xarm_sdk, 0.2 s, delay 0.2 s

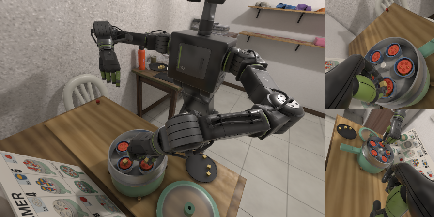R 414 -190 1067, 0 0 -100, 50 87 0, 27, tips 16 18 107, 16 76 108, 6 43 74, -10 40 66, -21 39 59. L 559 117 974, 1 0 -100, -2 100 0, 3, tips 15 -33 125, 16 -58 126, 6 -44 70, -10 -41 62, -22 -40 56. Base. Camera 772 302 1378, -67 -45 -59, -60 80 8
right.set_servo_cartesian([413.6, -190.4, 1066.9, 179.9, -0.1, 150.3])
right.set_gripper_position(238)
right.move_thumb(16.0, 17.8, 106.7)
right.move_index(16.1, 76.0, 107.7)
right.move_middle(6.2, 43.3, 74.0)
right.move_ring(-9.5, 40.1, 66.0)
right.move_little(-21.1, 39.5, 59.4)
left.set_servo_cartesian([559.3, 117.4, 973.9, -179.7, 0.8, -178.9])
left.set_gripper_position(23)
left.move_thumb(14.7, -33.2, 124.7)
left.move_index(15.7, -57.7, 126.1)
left.move_middle(6.2, -43.7, 69.7)
left.move_ring(-10.3, -41.1, 61.7)
left.move_little(-21.6, -40.4, 55.9)
base.move(0.0, 0.0, 0.0)

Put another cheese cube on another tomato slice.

right.set_servo_cartesian([413.5, -190.4, 1067.0, 179.9, -0.1, 150.3])
right.set_gripper_position(243)
right.move_thumb(16.5, 17.8, 106.9)
right.move_index(16.0, 76.2, 107.0)
right.move_middle(6.2, 43.3, 73.3)
right.move_ring(-9.6, 40.1, 65.4)
right.move_little(-20.9, 39.5, 59.5)
left.set_servo_cartesian([560.1, 117.8, 965.1, -179.7, 0.9, -178.9])
left.set_gripper_position(25)
left.move_thumb(14.8, -32.1, 124.7)
left.move_index(15.8, -58.7, 126.0)
left.move_middle(6.1, -43.5, 70.2)
left.move_ring(-10.1, -40.9, 62.1)
left.move_little(-21.1, -39.9, 56.2)
base.move(0.0, -0.1, 0.0)
